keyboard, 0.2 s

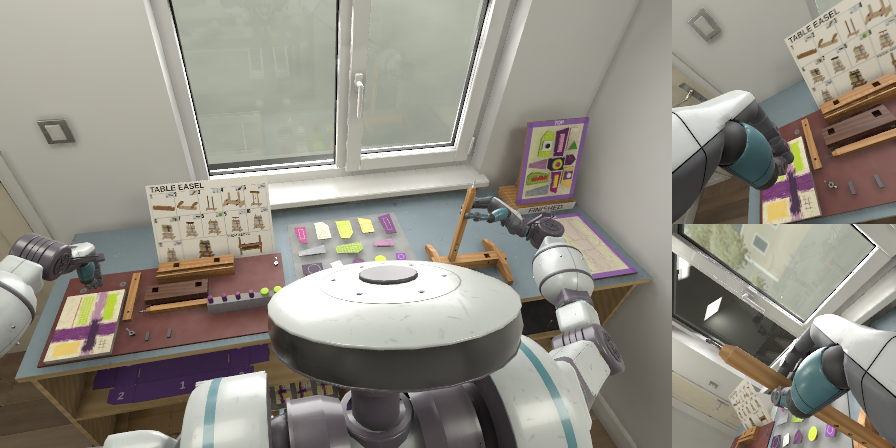R 453 843 1014, -99 1 -15, -15 -3 99, 14, tips 23 41 153, 29 75 154, 6 75 154. L -617 834 688, 0 100 0, 36 0 -93, 0, tips 16 -56 148, 28 -62 154, 4 -63 154. Base. Camera 1112, 1 67 75, 100 -2 0

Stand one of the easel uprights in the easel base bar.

R> f10 q1 x13 L> thumb -3 14 6 index 2 -8 4 middle -1 -5 2
